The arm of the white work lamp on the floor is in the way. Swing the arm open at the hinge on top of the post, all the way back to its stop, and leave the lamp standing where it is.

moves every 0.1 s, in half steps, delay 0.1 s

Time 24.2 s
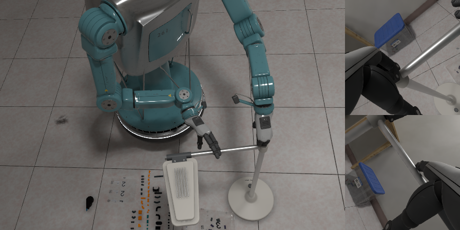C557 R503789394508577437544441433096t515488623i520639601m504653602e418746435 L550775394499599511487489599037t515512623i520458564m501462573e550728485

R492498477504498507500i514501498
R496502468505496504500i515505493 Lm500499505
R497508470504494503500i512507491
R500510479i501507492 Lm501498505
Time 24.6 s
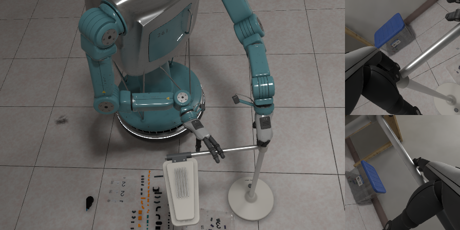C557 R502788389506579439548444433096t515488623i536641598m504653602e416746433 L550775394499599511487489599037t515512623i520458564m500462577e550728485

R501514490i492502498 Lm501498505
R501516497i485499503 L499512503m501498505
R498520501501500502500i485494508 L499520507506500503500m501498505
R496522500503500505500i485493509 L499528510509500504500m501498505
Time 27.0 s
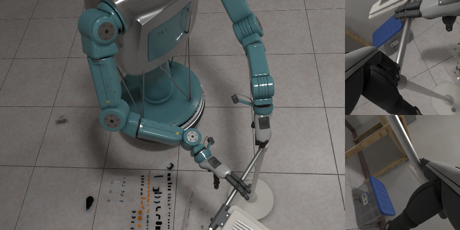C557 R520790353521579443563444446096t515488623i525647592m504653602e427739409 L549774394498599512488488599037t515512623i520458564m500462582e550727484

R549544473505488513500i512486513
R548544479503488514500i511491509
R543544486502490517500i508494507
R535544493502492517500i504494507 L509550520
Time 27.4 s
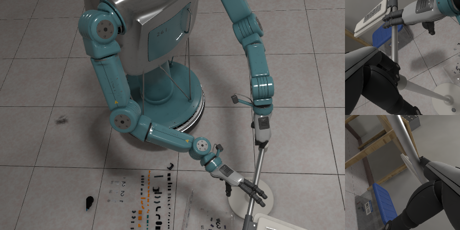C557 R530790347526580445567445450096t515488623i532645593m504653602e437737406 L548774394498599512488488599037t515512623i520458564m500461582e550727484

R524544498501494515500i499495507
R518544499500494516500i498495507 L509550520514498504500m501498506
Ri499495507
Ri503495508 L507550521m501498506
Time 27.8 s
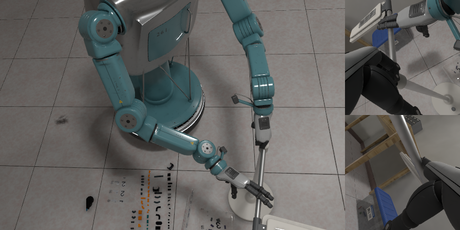C557 R534791346528580446568444453096t515488623i523649589m504653602e443736405 L549774394498599513489487599038t515512623i520458564m501460583e550727483

Ri509495508m501500501
Ri514494508 Lm501498507
R504538503501500515500i513489515m502499502
R504536503502500512500i513487517m502496504 L508548519511498503500m502497507
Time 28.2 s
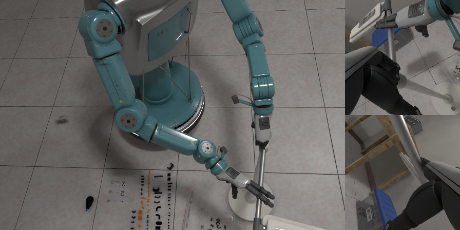C557 R535790346528579446568444453096t515488623i525652585m505655600e443736405 L549774394498599513489487599038t515512623i520458564m501460584e550727483

R504532503502500512500i513486516m501500499 L507542517508498502500
R503526501501502511500i512485516m499504495 L508536514m502497508
R504518500i509487514m499501498 L507530510505498502500
R504506503500500513500i504494507m499499501 L508522507503498501500m501497507
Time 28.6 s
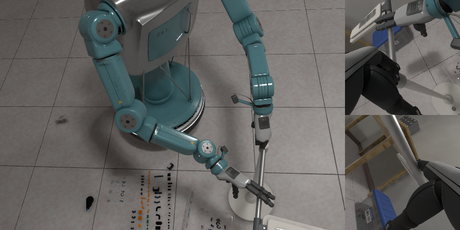C557 R535788345530579446566442452096t515488623i533643597m505656599e442736405 L549774394499599512488488599039t515512623i520458564m501459585e550727484

R500496504i498502497e491492487 L509512504503500501500m501496507
R493484508i491506493e480492484 L507496505504500503500m502496507
R483468516498500505500i486506492e464494488 L507474508
R470454530i492506492e444496489 L501446511m501497505
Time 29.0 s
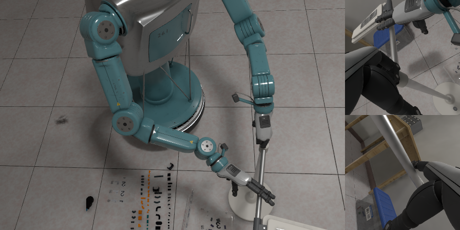C557 R534785346526580447569446452096t515488623i528643598m505654601e439735402 L550773395499599512488488599040t515512623i520458564m503457591e551728485

R460446540i500504495e435496489 L498428517
R454450545i505502497e433494493 L497430529
R452456546i504501499 L496436534
R455462543500500500500i502498502 L495442537
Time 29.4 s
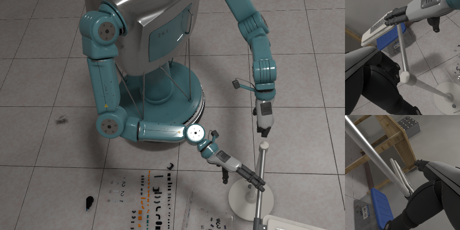C557 R526774355526580446569446452096t515488623i526646594m505654602e426734400 L549758399498599512488488599041t515512623i520458564m503455594e554727486

R460472535i501498503 L496454534e527490517
R472482524 L497470529e531486515
R483490516i500499501 L498484517e521490509
L499496507e509496504
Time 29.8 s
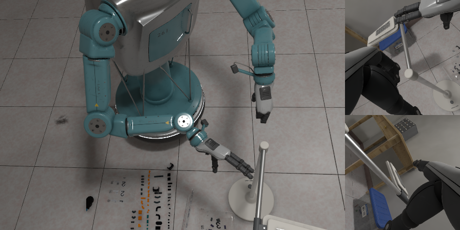C557 R518767362526580446569446452096t515488623i527644596m505654602e416733401 L548748406498599512488488599041t515512623i520458564m503455594e560725490

hold
R500504500 L500504500
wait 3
R500504500 L500504500
hold
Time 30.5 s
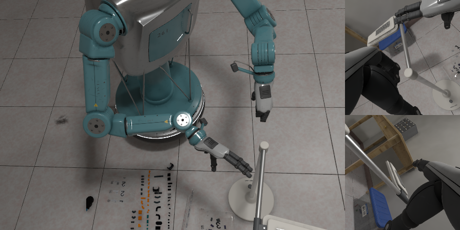C557 R518767363526580446569446452096t515488623i527644597m505654602e415733401 L548748406498599512488487599041t515512623i520458564m503455594e561724490

hold
hold
Li500503504m501503504
Li501502506m502491510
Li501499510m502490511
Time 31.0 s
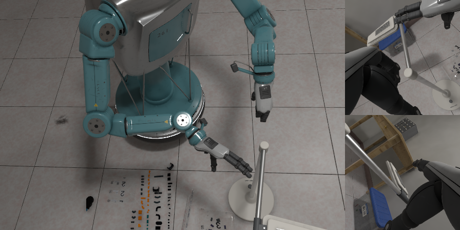C557 R518768363526580447569446452096t515488623i527644597m505654602e415733401 L548749406498599512488487599039t515512623i520460566m504456596e561724490

Li502498510m500488510
Li501497510m500487509
Li501496510m499486508
Li500495510m500485507
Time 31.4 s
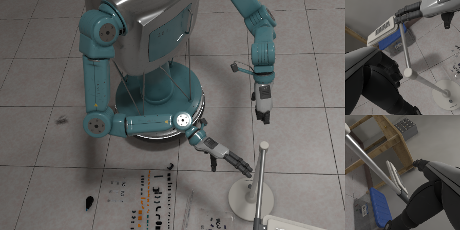C557 R518768363526580447569446452096t515488623i527644597m505654602e415733401 L548749406498599513488487599048t515512623i522458578m505440610e561724490

Li500494510m500484506
Li499493510m500483505
Li499492510m500483504
Li499492508m500486503
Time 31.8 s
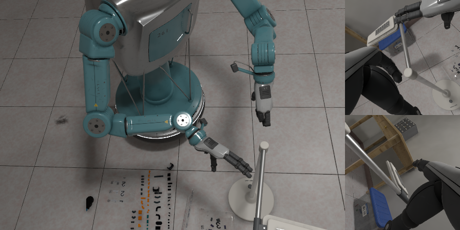C557 R518768363526580447569446452096t515488623i527644597m505654602e415733401 L548749406498599513488487599062t515512623i522451591m505420618e561724490

Li500494507m500490503
Li500497506m500492503
Li500498505m500494502
Li500498505m499494502
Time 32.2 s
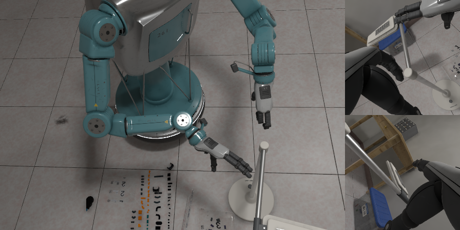C557 R518768363526580447569446452096t515488623i527644597m505654602e415733401 L548749406498599513488487599072t515512623i521444601m505406622e561724490

L500500500i500498505m499494502
Li500498505m500494502
Li500498505m500494502
Li500497505m500494501
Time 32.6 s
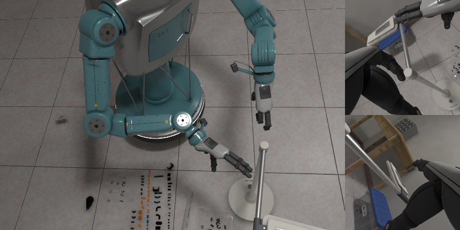C557 R518768363526580447569446452096t515488623i527644597m505654602e415733401 L548749406498599513488487599078t515512623i521441607m504398624e561724490

Li500497505
Li499496504
Li499496504
Li500496504
Li500496504
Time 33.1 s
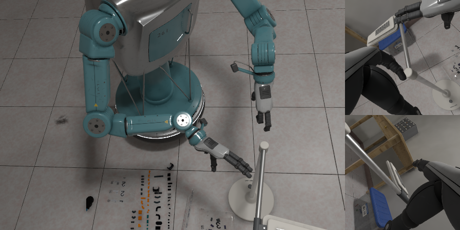C557 R518768363526580447569446452096t515488623i527644597m505654602e415733401 L548749406498599513488487599082t515512623i520436614m504393625e561724490

Li500496504
Li500496503
Li500495503
Li500495503
Li500495503
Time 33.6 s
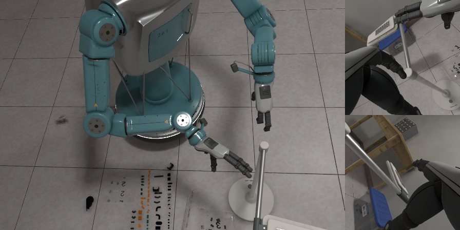C557 R518768363526580447569446452096t515488623i527644597m505654602e415733401 L548749406498599513488487599086t515512623i521430620m504393625e561724490

Li500496503
Li500495502
Li500495502
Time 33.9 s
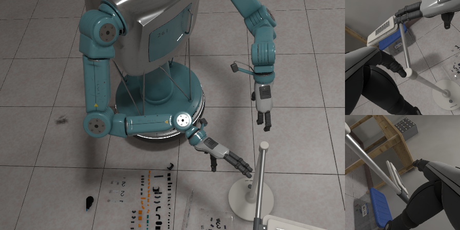C557 R518768363526580447569446452096t515488623i527644597m505654602e415733401 L548749406498599513488487599088t515512623i521425623m504393625e561724490

Li500494502
Li500495502
Li500495501
Li500494501
Li500494501
Li500495501
Li500494500
Li500494500
Li500493499
Li500494499
Li500494499
hold
Li500496499
Li500496499
done
